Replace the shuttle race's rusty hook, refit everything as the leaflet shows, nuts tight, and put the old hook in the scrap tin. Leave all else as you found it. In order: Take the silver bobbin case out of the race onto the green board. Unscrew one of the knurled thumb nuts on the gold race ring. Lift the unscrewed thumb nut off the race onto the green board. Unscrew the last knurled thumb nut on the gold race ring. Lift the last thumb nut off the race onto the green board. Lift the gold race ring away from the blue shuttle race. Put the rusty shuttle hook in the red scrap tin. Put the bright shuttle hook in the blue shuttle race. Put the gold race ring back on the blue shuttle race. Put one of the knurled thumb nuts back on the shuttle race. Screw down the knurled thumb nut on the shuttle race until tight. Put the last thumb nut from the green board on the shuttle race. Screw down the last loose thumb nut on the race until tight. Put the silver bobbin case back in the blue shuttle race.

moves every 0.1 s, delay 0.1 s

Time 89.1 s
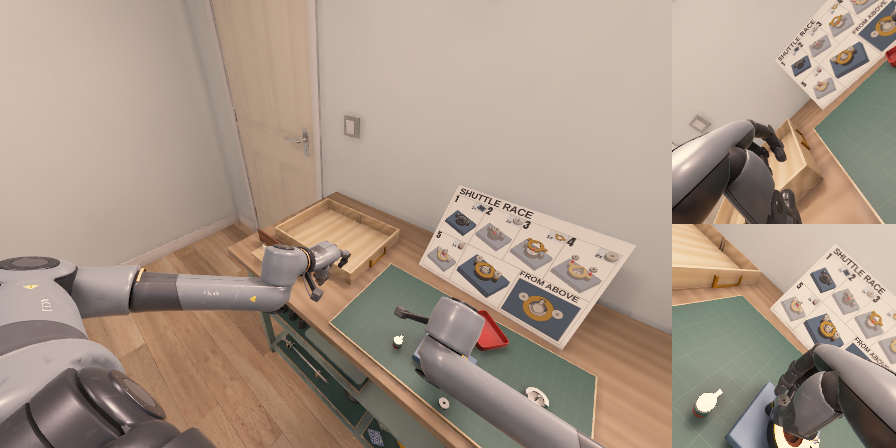C535 R557640338500600500537500593011t517534623i525562624m506561624r487540560e603596243 L497628376512594533436533431020t517479608i526428609m506456575r487460566e397568305

R500500499500464501500t502521492i499489496m500491496r500501497
R500499499500464501500t502519493e520479488
R500499499501465501500t502518494i499490497m500492497
R500499499501465501500t502517494r500501499
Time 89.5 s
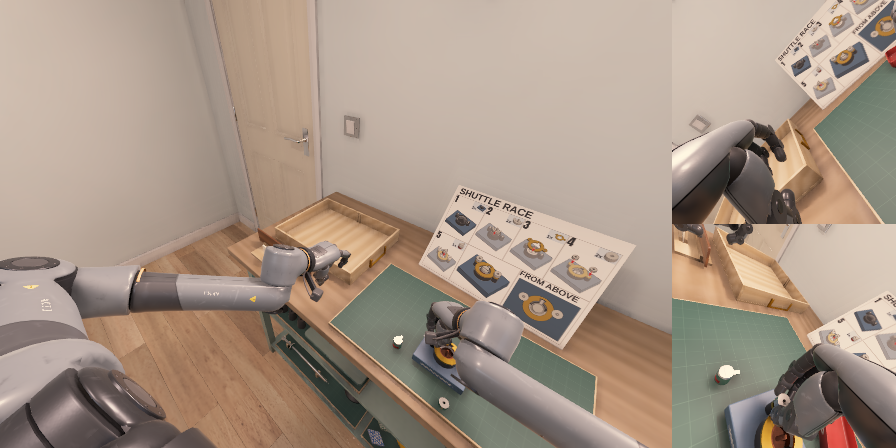C535 R558640338500600501486499599011t517534623i525562624m506561624r487541558e611588238 L497628376512594533436533430020t517479608i526428609m506456575r487460566e397568305

R500499499500465501500
R500499499500465500500t502517494r500501499
R500499499500466500500t502516495r500501499 L500500500
R501500500500465500500
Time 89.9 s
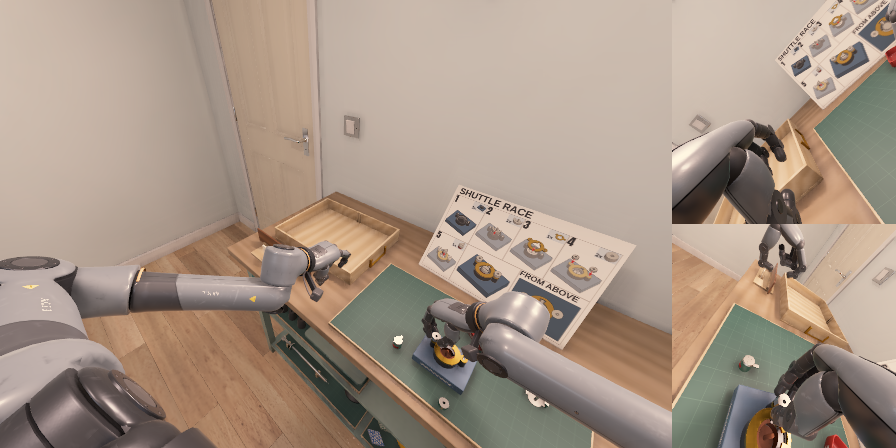C535 R557640338500600500443500582011t517534623i525562625m506561624r486542557e615577240 L497628376512594533436533431020t517479608i526428609m506456575r487460566e397568305

R501500500500465500500
R501499500500465500500i499491497m500493497
R501500500499465500500t501515495i499492497
R500500500500465500500t501514495m500494497
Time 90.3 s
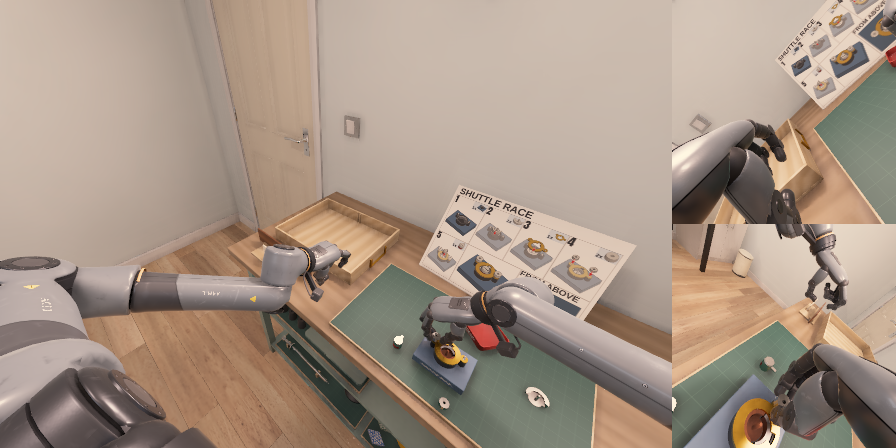C535 R558640338500600500410500543011t517534623i525561625m506561624r486543556e612574248 L497628376512594533436533431020t517479608i526428609m506456575r487460566e397568305

R500499500500465500500
R500499500500464500500t501515495
R500499500499464500500t502518494i499490497m500492497
R500499500499465499500t502521492m500491496
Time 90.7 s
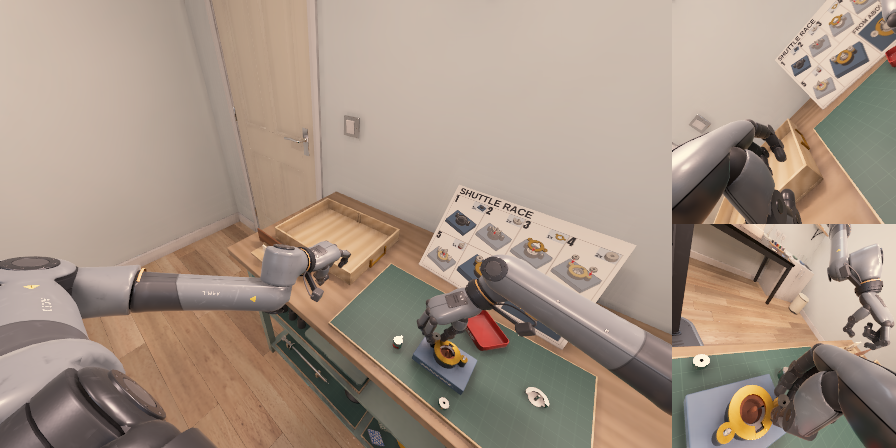C535 R558640338499600501400499491011t517533623i525561624m506561624r486543556e603576258 L497628376512594533436533430020t517479608i526428609m506456575r487460566e397568305

R499499500500465499500i499489496e471494530
R499499500500465499500
R499499500500465499500t502520493i499490497
R499499500500464499500
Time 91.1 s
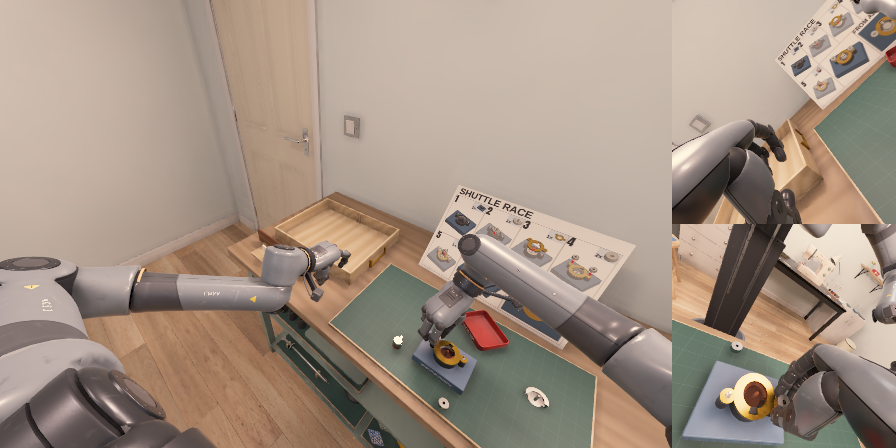C535 R557640338499600500418499443011t516534623i525561624m506561624r486543556e590574270 L497628376512594533436533430020t517479608i526428609m506456575r487460566e397568305

R499499500500466499500t502515495i499493498m500493498
R499499500500478499500t501505498i500497499m500498499
Rt500499500i500500499m500501500
R500499499500501499500i500501500m500502500
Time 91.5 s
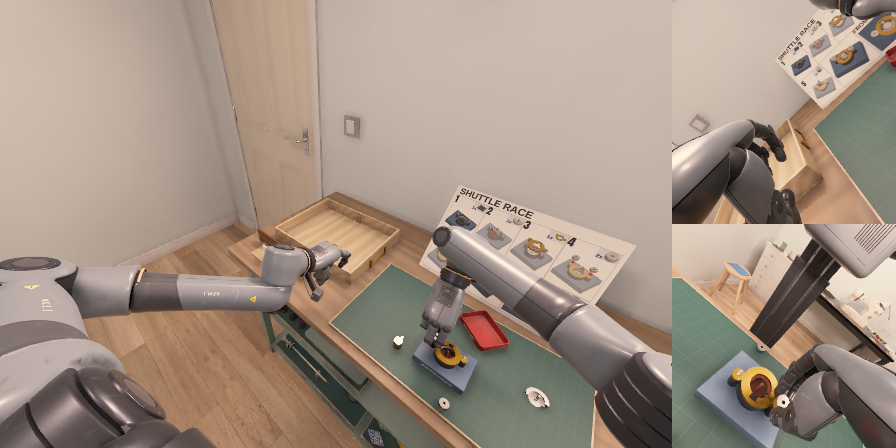C535 R557640338499600500440499420014t517531624i525562624m506561624r486543556e581573275 L497628376512594533436533431020t517479608i526428609m506456575r487460566e397568305

R500499499500508499500t499499500i500502500m500503500
R500500500500520499500t500499500i500503500m500503500e520499489
R501500499500530500500t500495499i501506500m500506500r500499502
R501500499500534500500t500493499i501507500m500506500r500499505
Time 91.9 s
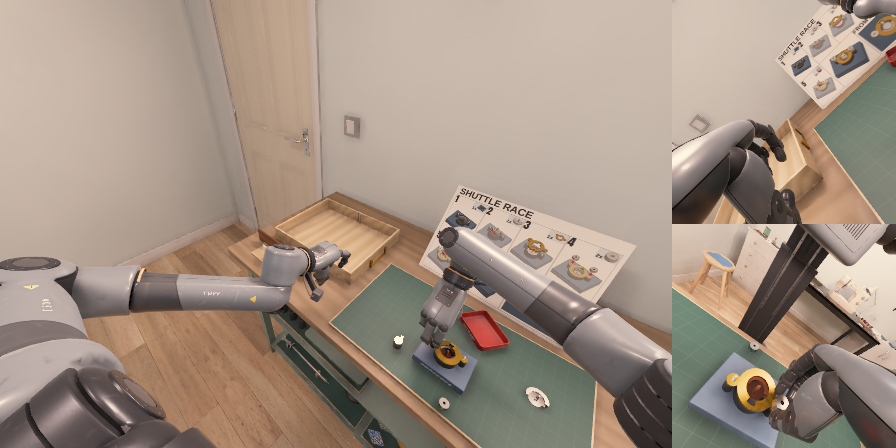C535 R557640338500600500422500438020t517529624i525565624m506565624r486543557e588573271 L497628376512594533436533431020t517479608i526428609m506456575r487460566e397568305

R501501499500535500500t500494500r500497506
R501501499500534501500r500498507
R501500499500534501500r500499505e530501471
R500500499500535500500r500500504
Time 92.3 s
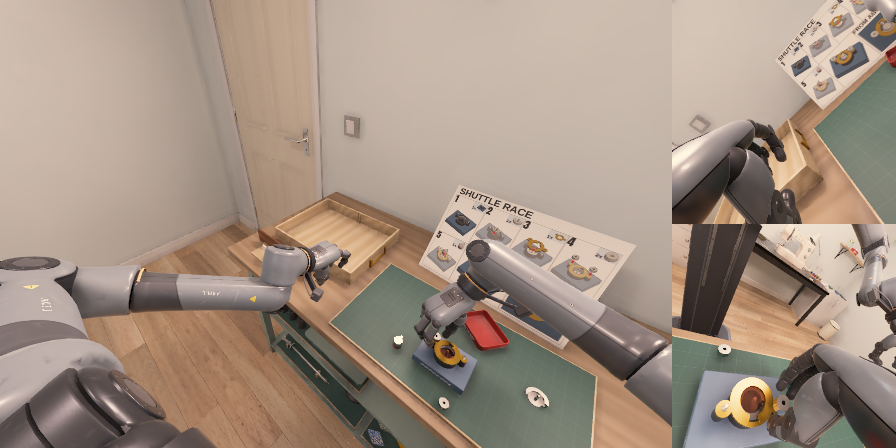C535 R557640338500600500401500484031t517523623i526570624m506569624r487540564e601575261 L497628376512594533436533431020t517479608i526428609m506456575r487460566e397568305

R500500499500535500500
R500500499501534501500
R500500499501534501500
R500501499500535500500m500501500
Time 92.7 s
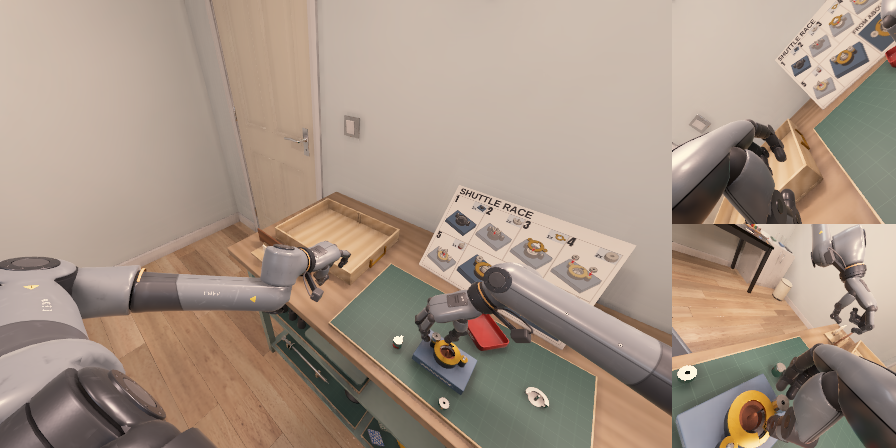C535 R557640338500600500409500541031t517523623i526570624m506570624r487540566e611575250 L497628376512594533436533431020t517479608i526428609m506456575r487460566e397568305

R500500499500534500500
R500500499500533500500
R499501499500534500500
R498501499501534500500
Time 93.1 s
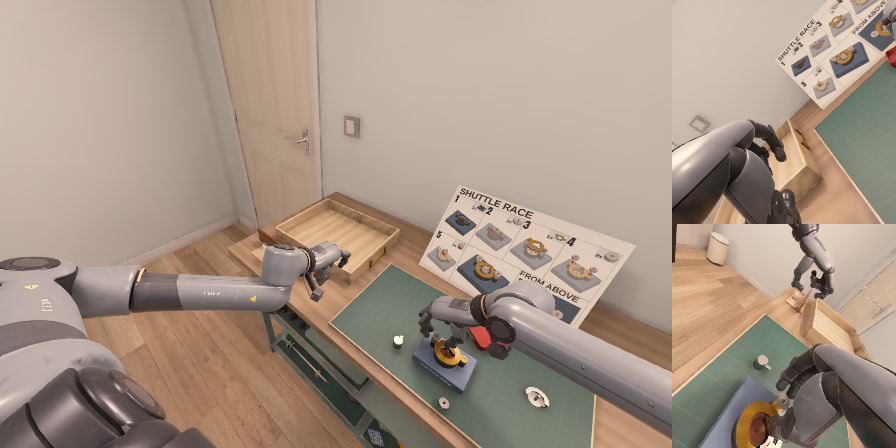C535 R558640338500600499436501577031t517523623i526570624m506570624r487540566e615574242 L497628376512594533436533431020t517479608i526428609m506456575r487460566e397568305

R498500499501534500500
R499500500500534500500
R499501500500534500500
R499501501500534499500e490522501
